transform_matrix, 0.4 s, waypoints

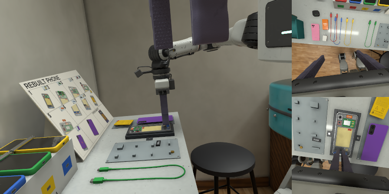R 322 -413 46, 0 0 -100, -23 -97 0, 8. L 421 126 326, 0 0 -100, 0 -100 0, 128. Camera 494 344 313, -14 -97 -21, -98 16 -11
right matrix: 0.972 -0.234 0.000 0.322 -0.234 -0.972 0.005 -0.413 -0.001 -0.004 -1.000 0.046; gripper: 0.008
left matrix: 1.000 0.001 0.001 0.421 0.001 -1.000 -0.001 0.126 0.001 0.001 -1.000 0.326; gripper: 0.128

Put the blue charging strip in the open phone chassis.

right matrix: 0.972 -0.235 0.001 0.321 -0.235 -0.972 -0.001 -0.418 0.001 0.000 -1.000 0.043; gripper: 0.007
left matrix: 1.000 0.002 0.001 0.422 0.002 -1.000 -0.001 0.126 0.001 0.001 -1.000 0.326
